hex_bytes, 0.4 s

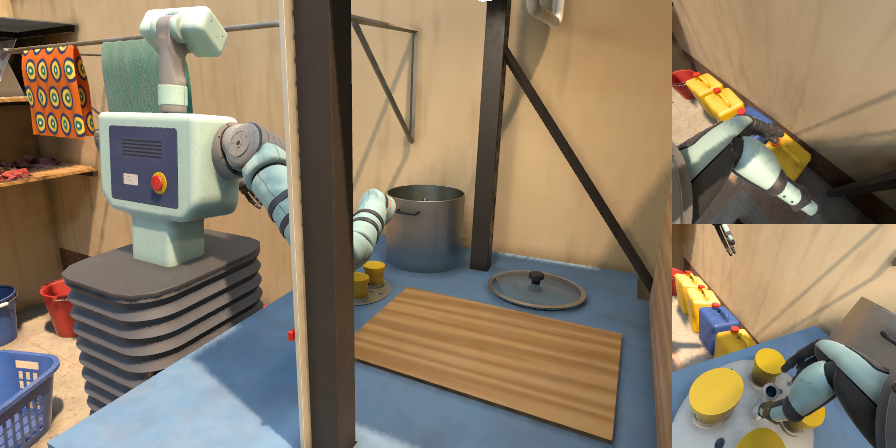R 33 440 1187, -34 94 9, 15 -4 99, 31, tips 13 9 105, 13 70 105, 5 37 62. L -242 369 1506, 71 70 9, 45 -36 -82, 81, tips 13 10 103, 18 -89 104, 3 -90 105. Base. Camera 1298, -1 29 96, 100 2 0

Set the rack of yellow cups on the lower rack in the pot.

7F97F881E7FD8057F69E2800800800800800800800800800800800800800800800000800800800800800800800800800800800800
